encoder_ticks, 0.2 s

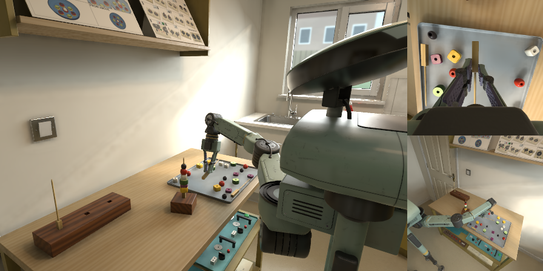R joints 70 102 -86 48 -70 107 65, 688 -418 93, -3 26 -97, 99 11 0, 13. Torso joints 617. Base. Camera 128 550 574, 50 -82 -27, -85 -52 1
2844,3206,1064,2590,1253,3268,2792,13,617,0,0,2048

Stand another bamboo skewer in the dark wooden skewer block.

2856,3242,1074,2721,1239,3238,2826,0,617,0,0,2048
